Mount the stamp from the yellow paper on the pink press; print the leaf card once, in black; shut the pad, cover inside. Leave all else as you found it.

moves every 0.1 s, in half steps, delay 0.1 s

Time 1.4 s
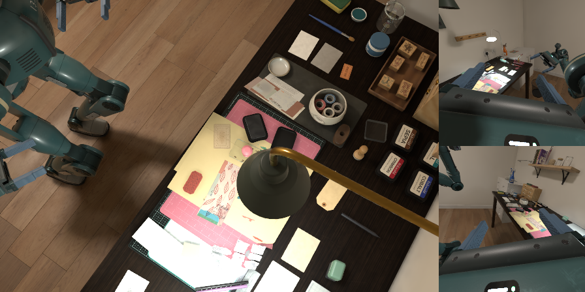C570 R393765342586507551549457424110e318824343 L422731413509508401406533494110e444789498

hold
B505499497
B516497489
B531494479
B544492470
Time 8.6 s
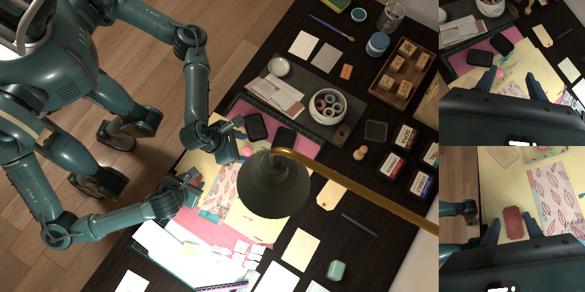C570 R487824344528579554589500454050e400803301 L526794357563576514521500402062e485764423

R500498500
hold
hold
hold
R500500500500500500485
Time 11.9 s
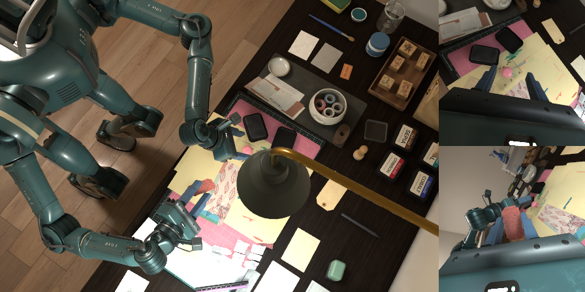C570 R496775326554518582545576453037e402800299 L525805364563576514521500402062e489763431

R530472516531520509500 L503510502
R531474519531518509500 L503510502
R531474519531518509500 L502508504
R532474520531518509500 L502508504
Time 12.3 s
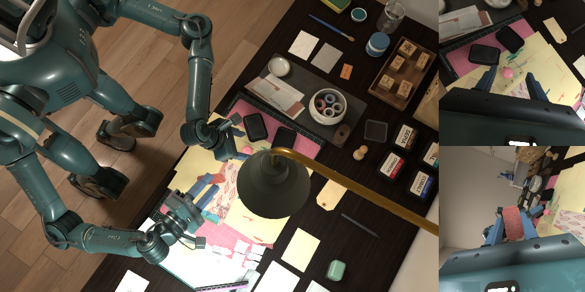C570 R502769329564505577533588466037e403803302 L525807364563576514521500402062e489764432

R531476519531518509500 L503510502
R527480514527516508500 L505510504
R521482512521514506500 L503508505
R512490507
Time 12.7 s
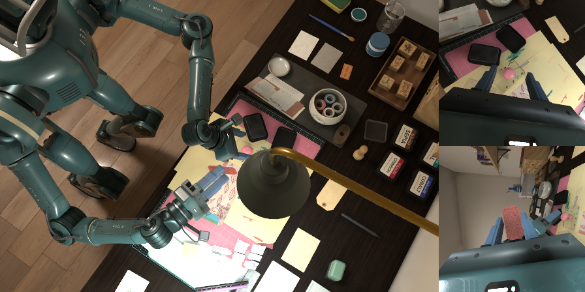C570 R509764333573494568524596483037e404806305 L526809365563576514521500402062e489765432

R503496502504502501500 L500502500
hold
hold
hold
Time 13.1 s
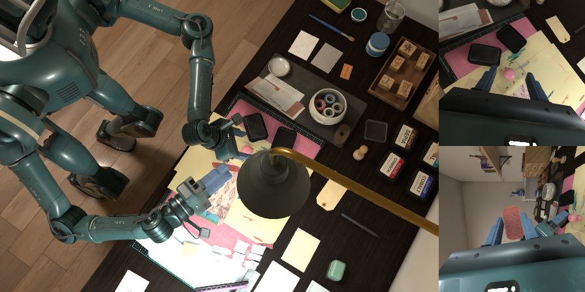C570 R510762334576491565522597488037e404806306 L526809366563576514521500402062e489765433

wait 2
L509520502500498500500
L516542505
L516550505
L513546505500498500500
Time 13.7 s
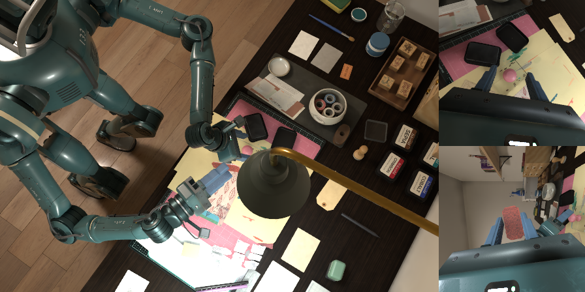C570 R510763334576491565522597488037e404806306 L528815366563576515522500403062e489767433

L508542503
L504536501
L500522500
hold
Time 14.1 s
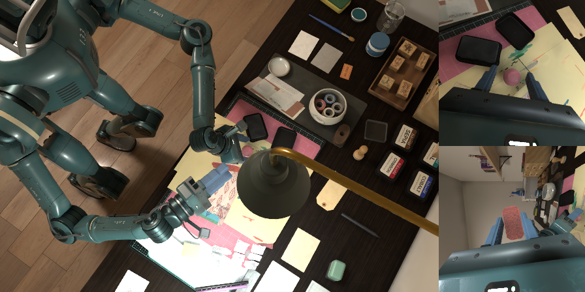C570 R510763334576491565522597488037e404806306 L530824367563576515523500403062e488771432

hold
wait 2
L500498500500500500460
L500500500500500500460
L500500500500500500460
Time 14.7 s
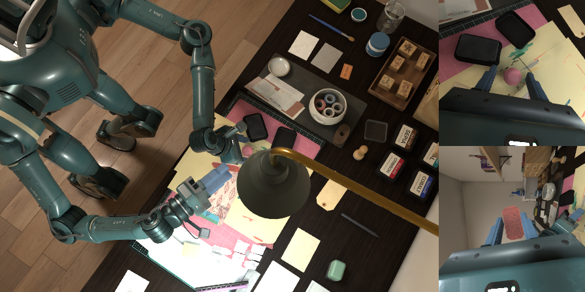C570 R510763334576491565522597488037e404806306 L529824367563576515523500403058e488772432

L500500500500500500460
L500500500500500500460
hold
hold
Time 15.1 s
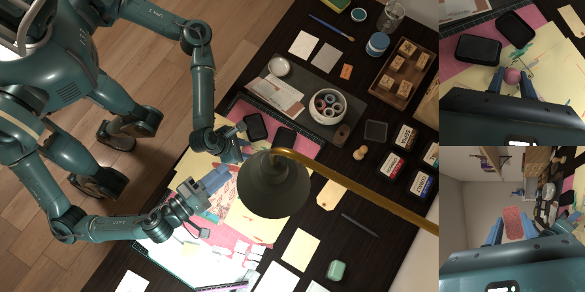C570 R510763334576491565522597488037e404806306 L529824367563576515523500403032e488772432

hold
R499506504505496509500 L500470500498502499500
R500512510511492521500 L499442502497504498500
R499512512515490527500 L495436503492510497500
R499514514518490529500 L491448505488516496500
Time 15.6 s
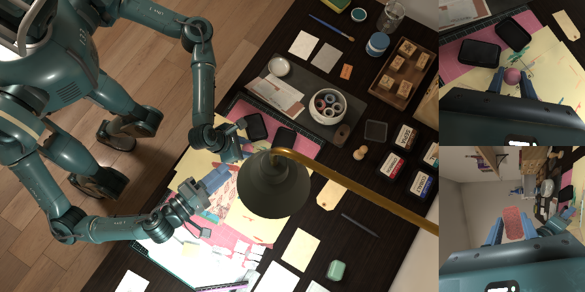C570 R510764335574494567515599492037e404805305 L529818367564576513522499402032e489769434

R499516514518490532500e507490501 L489458507487520495500
R499514514517488531500e512488501 L487462507485522493500
R499514514518488529500 L485466506483524492500
R499516514518488529500 L484470508483524492500
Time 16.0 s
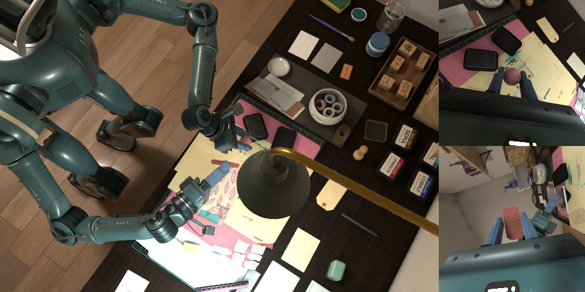C570 R510767338569502572492600505037e406802304 L527808368568574496507488401032e493765445

R497512513517488531500 L485470509485524493500
R496514515517488531500 L487470507485524493500
R497512513518490529500 L485470506483524492500
R499514514518490529500 L482468506483524492500
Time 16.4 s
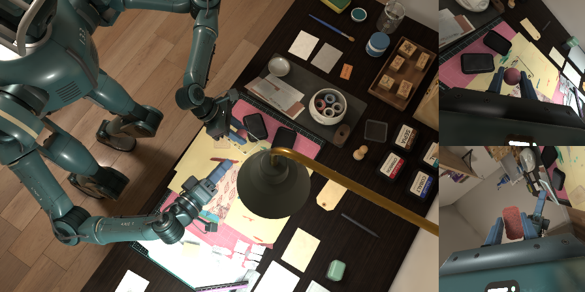C570 R510770341561507579469594516037e408800304 L524801370569568475488476404032e495764458

R499514514517488531500 L483468509485524493500
R496512515517488531500 L484470508485524493500
R496512515517488531500 L484470508483524492500
R497512513519488530500 L481468508483524492500
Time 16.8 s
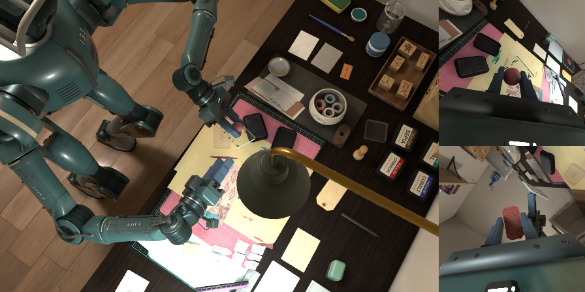C570 R509773344552509585447582524037e411798304 L520794371566560455470466411032e494764470

R497512513519488530500 L481466508483524492500
R497512513517490531500 L481468508483524492500
R497512513517490531500 L481468508483524492500e485496554
R498512516518488529500 L481468511483524492500
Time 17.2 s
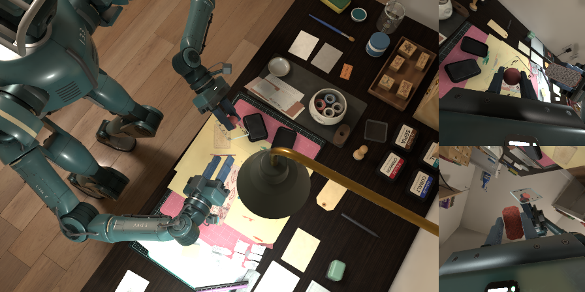C570 R508775347543508590428564528037e414796305 L516787373560549437453458422032e492765482

R496510515518488529500 L481468511483524492500
R497510513517488531500 L480468510483524492500
R497510513517488531500 L480468510483524492500
R497512513518488532500 L480466510483524492500
